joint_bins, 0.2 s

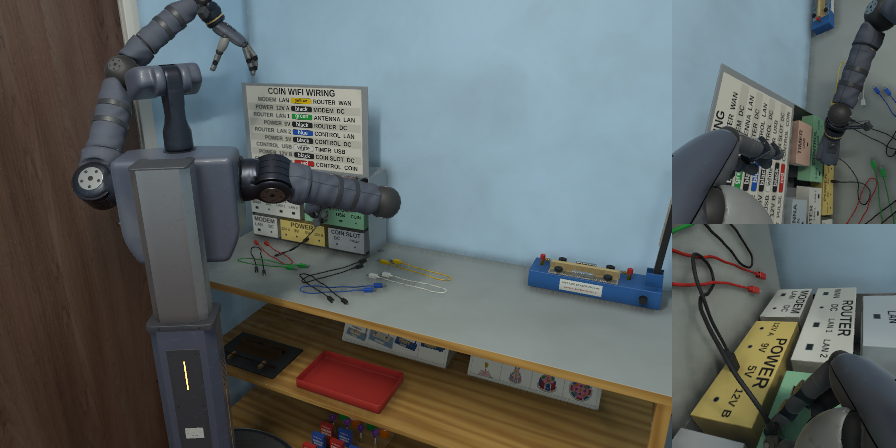R joints 37 67 -53 106 41 -31 -24, 590 -336 898, 61 -35 -72, 50 86 1, 0, tips 16 36 124, 17 56 126, 7 45 63, -10 43 56, -22 42 50. L joints 143 -3 -85 43 -47 96 156, 420 -91 1451, 16 16 -97, -13 98 14, 96, tips 15 12 123, 21 -106 124, 4 -106 125, -13 -107 122, -28 -104 102. Torso joints 702. Base. Camera -1350 -372 1599, 94 -1 -35, -2 -100 -3

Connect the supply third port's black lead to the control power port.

129 129 128 127 130 129 126 0 128 128 128 128 128 128 128 128 128 128 128 128 128 128 128 128 128 128 128 128 128 128 255 128 128 128 128 128 128 128 128 128 128 128 128 128 128 128 128 128 128 128
